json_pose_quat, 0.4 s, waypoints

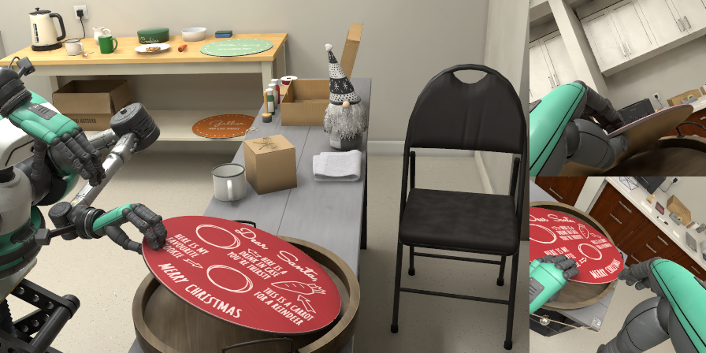R 434 -243 349, 0 0 -100, 100 0 0, 96, tips 15 -12 123, 21 106 124, 4 106 125, -13 107 122, -28 104 102. L 543 -183 169, 79 -31 -52, -56 -3 -83, 1, tips 16 -39 123, 20 -54 124, 4 -54 124, -12 -53 119, -27 -55 109. Camera 968 -1167 779, -18 89 -41, 98 17 -6
{"right": {"position": [0.434, -0.243, 0.349], "rotation": [0.000, -0.707, -0.707, 0.000], "gripper": 0.096, "thumb": [0.015, -0.012, 0.123], "index": [0.021, 0.106, 0.124], "middle": [0.004, 0.106, 0.125], "ring": [-0.013, 0.107, 0.122], "little": [-0.028, 0.104, 0.102]}, "left": {"position": [0.543, -0.183, 0.169], "rotation": [0.227, -0.573, 0.658, -0.433], "gripper": 0.001, "thumb": [0.016, -0.039, 0.123], "index": [0.020, -0.054, 0.124], "middle": [0.004, -0.054, 0.124], "ring": [-0.012, -0.053, 0.119], "little": [-0.027, -0.055, 0.109]}}

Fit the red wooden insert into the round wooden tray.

{"left": {"position": [0.538, -0.185, 0.117], "rotation": [0.229, -0.574, 0.661, -0.426], "gripper": 0.000, "thumb": [0.020, -0.071, 0.106], "index": [0.020, -0.035, 0.115], "middle": [0.005, -0.047, 0.120], "ring": [-0.012, -0.051, 0.118]}}
